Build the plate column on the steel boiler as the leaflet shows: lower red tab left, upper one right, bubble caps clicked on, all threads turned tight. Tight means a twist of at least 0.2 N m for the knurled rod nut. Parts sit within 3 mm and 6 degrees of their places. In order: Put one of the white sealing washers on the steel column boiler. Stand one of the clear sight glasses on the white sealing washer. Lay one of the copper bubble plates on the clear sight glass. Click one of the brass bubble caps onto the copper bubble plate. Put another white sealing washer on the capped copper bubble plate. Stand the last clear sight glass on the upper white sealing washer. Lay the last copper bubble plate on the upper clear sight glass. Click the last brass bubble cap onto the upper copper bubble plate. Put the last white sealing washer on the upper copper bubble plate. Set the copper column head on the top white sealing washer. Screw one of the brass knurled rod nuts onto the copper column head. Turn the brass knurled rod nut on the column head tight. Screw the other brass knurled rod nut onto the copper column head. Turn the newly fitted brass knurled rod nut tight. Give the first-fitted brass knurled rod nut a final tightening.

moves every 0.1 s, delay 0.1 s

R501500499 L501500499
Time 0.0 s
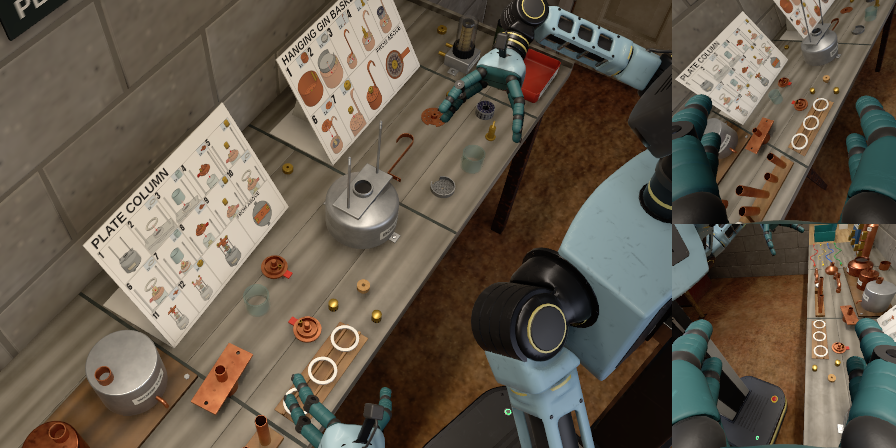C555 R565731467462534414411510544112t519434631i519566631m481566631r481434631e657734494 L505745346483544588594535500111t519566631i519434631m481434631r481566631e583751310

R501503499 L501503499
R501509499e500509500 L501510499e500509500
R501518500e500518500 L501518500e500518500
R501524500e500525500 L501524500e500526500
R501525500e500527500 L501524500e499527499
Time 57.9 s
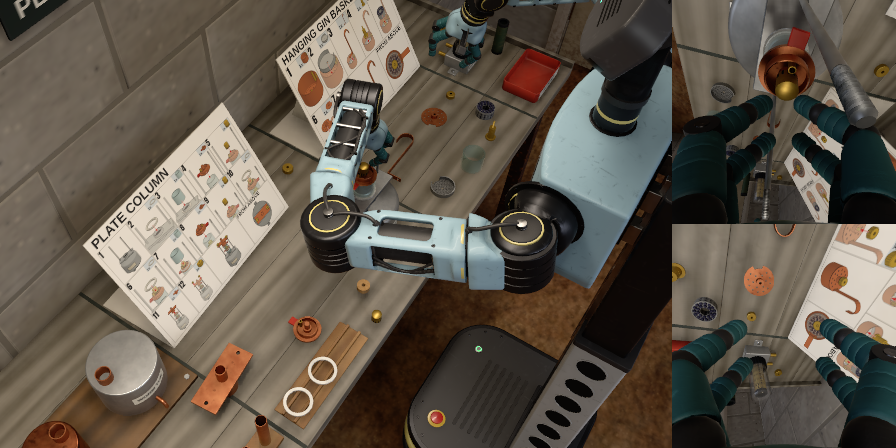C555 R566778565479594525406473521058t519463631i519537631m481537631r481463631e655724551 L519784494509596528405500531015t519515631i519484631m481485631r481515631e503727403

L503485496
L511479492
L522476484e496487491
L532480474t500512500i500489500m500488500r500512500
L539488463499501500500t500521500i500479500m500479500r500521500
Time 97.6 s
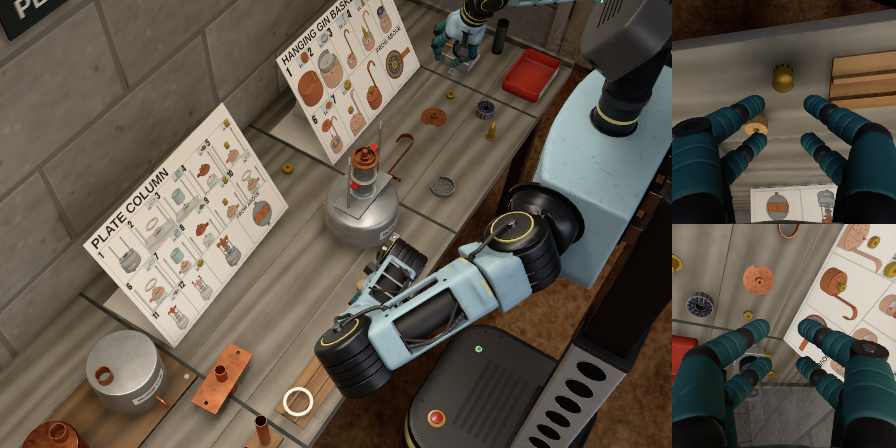C555 R566779565478594525404474513021t519481631i519519631m481519631r481481631e654723551 L521824430479596518434500425030t519523631i519477631m481477631r481523631e511734357

L500500500
hold
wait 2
L501509499
L502518499
L502524499
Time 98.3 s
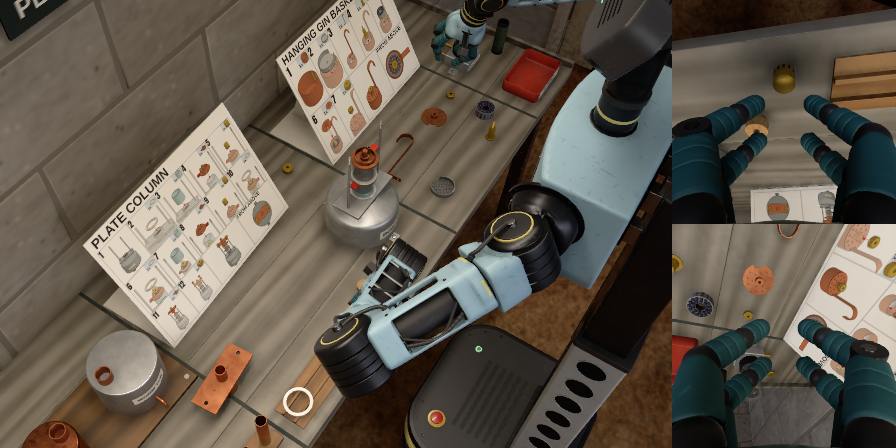C555 R566779565478594525404474513021t519481631i519519631m481519631r481481631e654723551 L521827430479596518434500425030t519523631i519477631m481477631r481523631e511735358

L502523499500501500500
L502516499
hold
L501503499
Lt500494500i500505500m500506500r500494500
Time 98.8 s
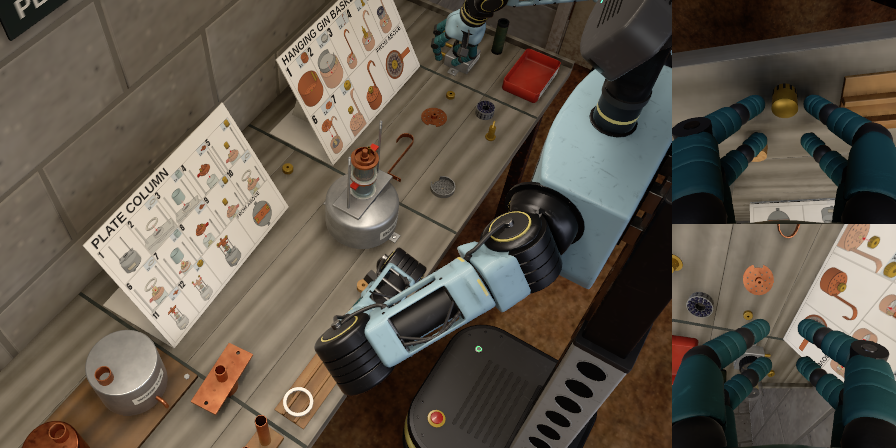C555 R566779565478594525404474513021t519481631i519519631m481519631r481481631e654723551 L522833430479596518434500425030t519523631i519477631m481477631r481523631e511738360

Li500504500m500504500r500495500
Lt500495498i500507498m500507498r500493498
Lt500496500i500504500m500504500r500496500
Lt500495500i500504500m500504500r500495500
Lt500497501m500503501
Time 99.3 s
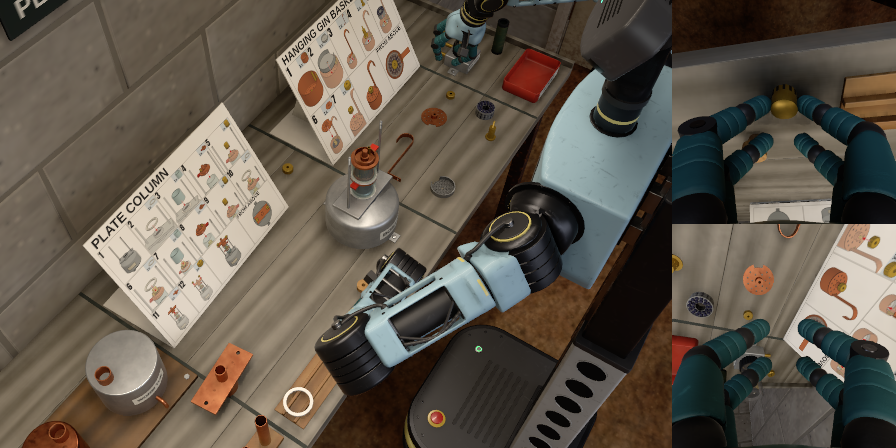C555 R566779565478594525404474513021t519481631i519519631m481519631r481481631e654723551 L522833430479596518434500425017t519516631i519483631m481484631r481516631e511738360

Lt500502500i500498500m500504500r500496500
Lt499499500i500501500m500501500r500499500
Lt499494498i500507498m500506498r500494498
Lt500489496i500514495m500511495r500489495
Lt500488496i500517494m500514494r500486494
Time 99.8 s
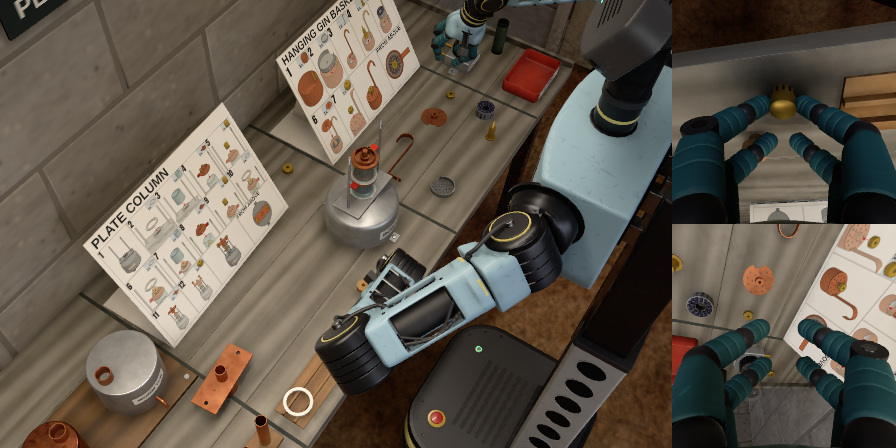C555 R566779565478594525404474513021t519481631i519519631m481519631r481481631e654723551 L522833430479596518434500425015t518514631i519483631m481490629r481510629e511738360

Lt500490496
Li500517494
Lt500490496i500517493
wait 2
L500489500
L501477501500501500500
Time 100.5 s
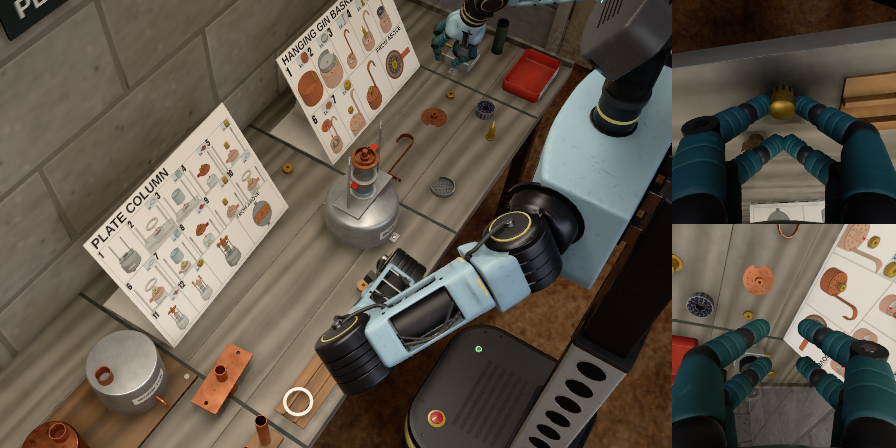C555 R566779565478594525404474513021t519481631i519519631m481519631r481481631e654723551 L522833430479596518434500425014t518514631i519484631m481494628r481506628e511738360

L503461507499505499500
L506450515496512497500
L511441530491520494500e482477523
L515436543487527491500e476476545
L520433552486533492500e474475560
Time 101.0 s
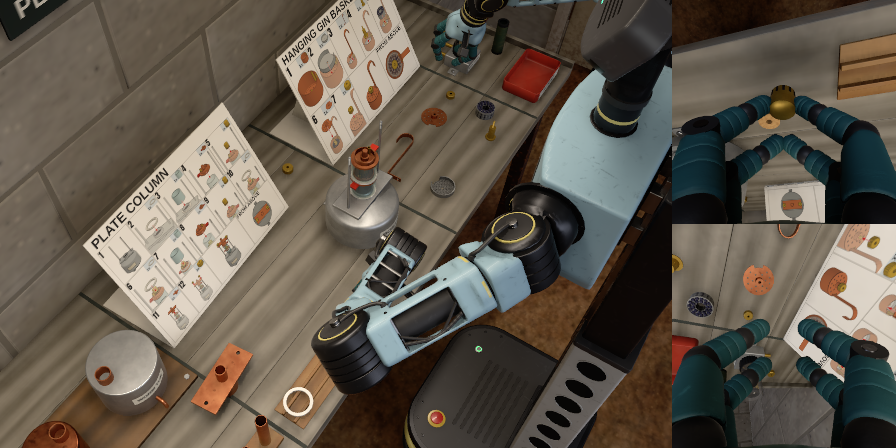C555 R566779565478594525404474513021t519481631i519519631m481519631r481481631e654723551 L523816436485598516424499435014t518514631i519484631m481494628r481506628e507731363

L523431556489537495500e479475566
L524431556494540499500e484473562
L525431555500541503500e490471557
L524431555507541504500
L522433555513540503500
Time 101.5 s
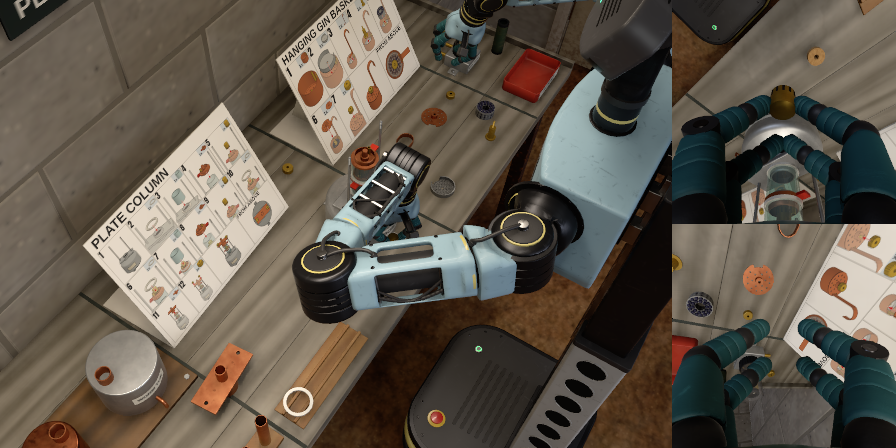C555 R566779566478594525404474514021t519481631i519519631m481519631r481481631e654723551 L530792456494599509403497474014t518514631i519484631m481494628r481506628e501723383

L512438557514537499500
L500445559512533495500
L484458559508527494500
L470472555505520495500
L460487548
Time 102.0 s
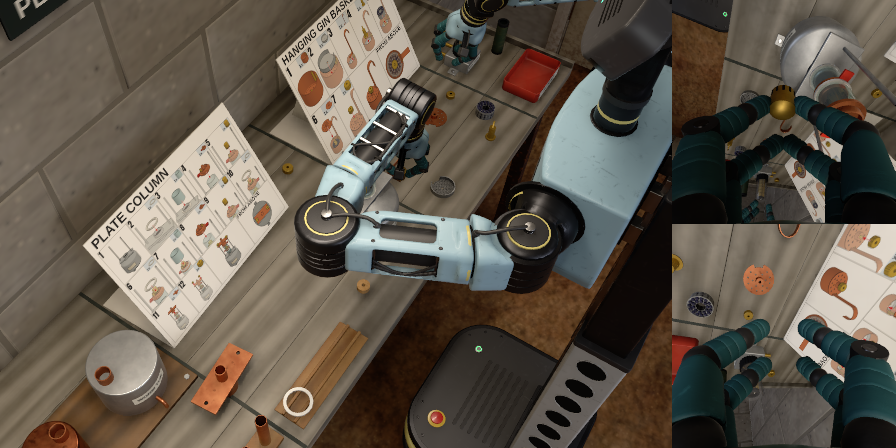C555 R566779566478594525404474513021t519481631i519519631m481519631r481481631e654723551 L533768481505597525403499525014t518514631i519484631m481494628r481506628e501714398

L458499539
L466509526
L477514515e503506512
L487512507e501502505
Re498500501 L493507503501500501500e502501503
